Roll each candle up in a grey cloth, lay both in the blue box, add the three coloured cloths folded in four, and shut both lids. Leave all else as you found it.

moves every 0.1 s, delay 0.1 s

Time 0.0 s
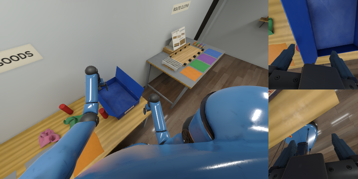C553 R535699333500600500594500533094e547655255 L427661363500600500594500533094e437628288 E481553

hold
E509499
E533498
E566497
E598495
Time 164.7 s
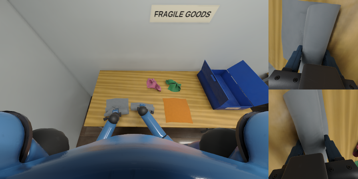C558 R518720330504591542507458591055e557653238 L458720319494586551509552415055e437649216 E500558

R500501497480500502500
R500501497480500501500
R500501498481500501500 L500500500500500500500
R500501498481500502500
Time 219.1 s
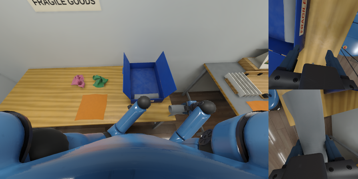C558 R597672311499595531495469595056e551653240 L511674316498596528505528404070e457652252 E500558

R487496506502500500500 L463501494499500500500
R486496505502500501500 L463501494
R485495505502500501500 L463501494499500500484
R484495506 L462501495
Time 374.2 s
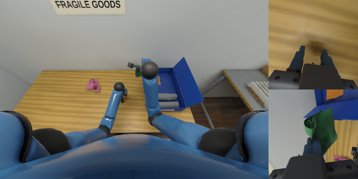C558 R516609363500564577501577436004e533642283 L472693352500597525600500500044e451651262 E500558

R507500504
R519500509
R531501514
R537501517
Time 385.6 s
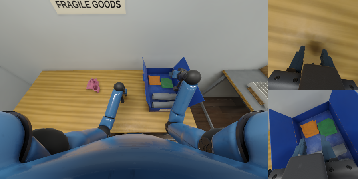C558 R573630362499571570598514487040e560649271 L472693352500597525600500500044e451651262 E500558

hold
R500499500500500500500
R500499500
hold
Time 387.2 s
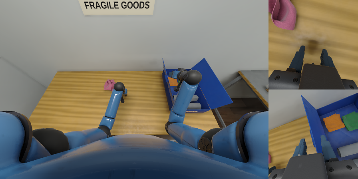C558 R573629362499571571599512489040e564649271 L473693352500597525600500500044e455651262 E500558

B503544500
B503535500
B502526500
B501516500
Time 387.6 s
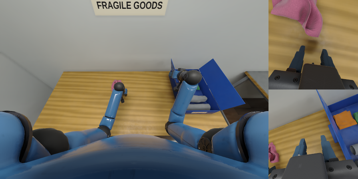C558 R573629362500571571599512489040e563649270 L473693352501597525600499500044e454651262 E500558

hold
hold
hold
hold
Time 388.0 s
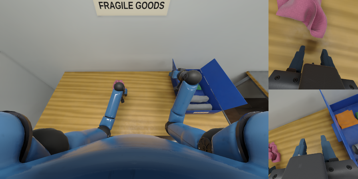C558 R572629362499571571599512489040e560649271 L472693352500597525600500500044e451651262 E500558

hold
hold
R490501498500497497494 L497498502499503500496 B500500500
R482504496500494494500 L497495505499507500500
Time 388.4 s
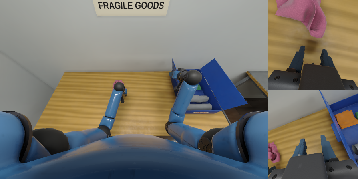C558 R572629362499571571599512489040e561649271 L473693352500597524600500500044e452651262 E500558

R474507494501492491500 L496493508498511500500
R468508493501489489500 L494491510497514501500
R463509493501488488500 L493490511497515501500
R462510493501488488496 L492491511497515501500
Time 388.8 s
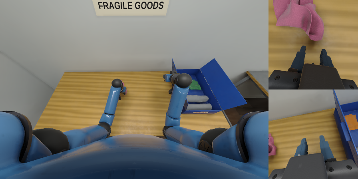C558 R559633360500570571600497503034e556651265 L470689356504598521598500482040e451650267 E500558

R463513493501488488500 L493493511497515501500
R465517494501489488500 L494495511497515501497
R465521494502489489500 L495497511498516501497
R465524494502489489500 L496497512498517501500
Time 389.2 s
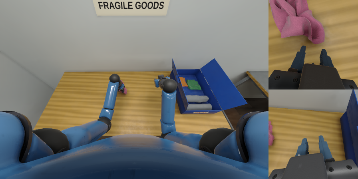C558 R544639357500569572596479520030e552652257 L467687361507599515591500459040e451648274 E500558

R465525495501489488500 L495498512498517502500
R464525495501489488500 L495499512498516502500
R464525495502489489500 L495499512498516502500
R464526494502489489500 L495498512499517502500
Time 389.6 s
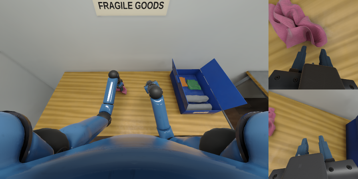C558 R528650354500567574586461534030e552653248 L465686366507599510578500437037e451645282 E500558

R465526494502489489500 L495499511499517501500
R465525494501489488500 L495499511498516501500
R465525495501489488500 L495498512498516502500
R465525497502489489500 L495499511499516502500
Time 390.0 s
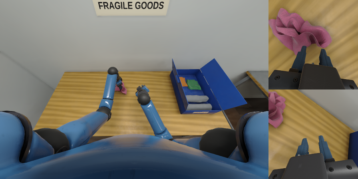C558 R512662352500565576570446546030e553653245 L463686371507600505560500420037e451641289 E500558

R468524499502489489500 L496500510499517502500
R470523501501490488500 L498500508500517502500
R472523503501490487500 L499501507500516502500
R473523505501489487500 L499502506500516502500
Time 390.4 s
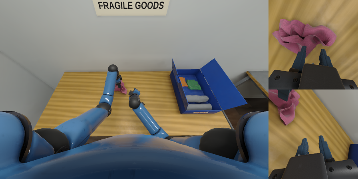C558 R498672352500563577551434554030e550653247 L462686375505600503537501407037e451637294 E500558

R474523506501489488500 L499501506500517502500
R474522506501490488500 L500501505500517502500
R474523505501490488500 L500501505500517501500
R474523505501489487500 L500501506501516501500
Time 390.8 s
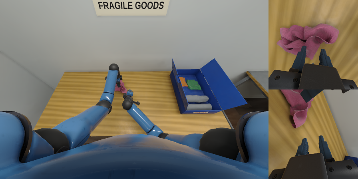C558 R487683354500562579529425559030e545653252 L461687378503600501512501401037e451635297 E500558

R474522505501489487500 L499501506501516502500
R475521505501490488500 L500501505500516502500
R480517504501492491500 L500501504500513502500
R486512502501495494500 L500501504500509501500
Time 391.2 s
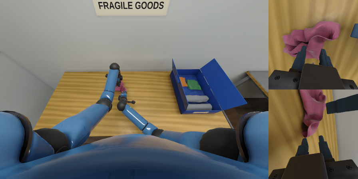C558 R476692357499561580505420560030e538651257 L461687380501600501488501401037e452633300 E500558

R493506501
R498501500500499499500
hold
hold
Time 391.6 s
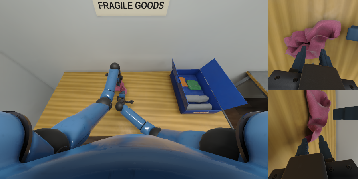C558 R473695357499560580499420560030e534650259 L461688381500600501482501402037e452632301 E500558

hold
hold
R502505507
R503511514
R502512517
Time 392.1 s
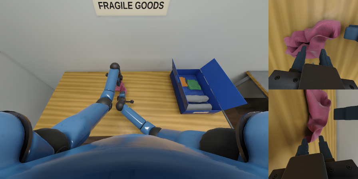C558 R473696360499560580499420560030e534650260 L461688381501600501482501402037e452632301 E500558

R500511516
R500509513499500501500
R500507508
R500504505500500500500
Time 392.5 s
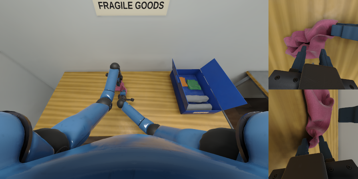C558 R474701366499560580500420560030e531648265 L461688381501600501482501402037e452632301 E500558

R501502503
hold
R500500500
R500500500500500500490
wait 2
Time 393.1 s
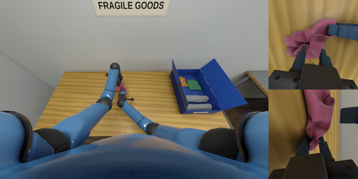C558 R474702367499560580499420560030e530647266 L461688381501600501482501402037e452632301 E500558

hold
hold
hold
R500500500500500500490
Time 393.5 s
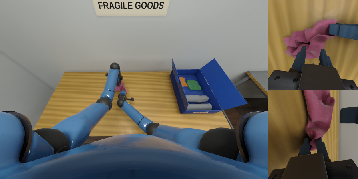C558 R474702367499560580499420560020e530647266 L461688381501600501482501402037e452632301 E500558

R500501499
R500501498500500500494
R500502498500500500494
R500503498500500500495
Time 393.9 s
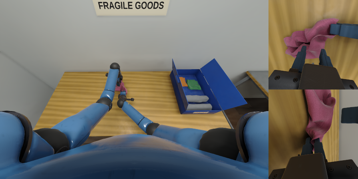C558 R474702367499560580499420560010e530647266 L461688381501600501482501402037e452632301 E500558

R500503497500500500495
R500503497500500500495
R500502498500500500495
R500501498
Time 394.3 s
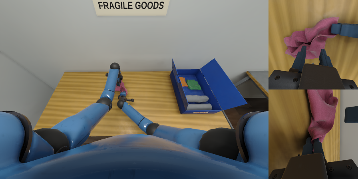C558 R474704366499560580500420560008e530648266 L461688381501600501482501402037e452632301 E500558

hold
hold
R500500500
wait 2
L501505499500505500497
L502512498500509500497
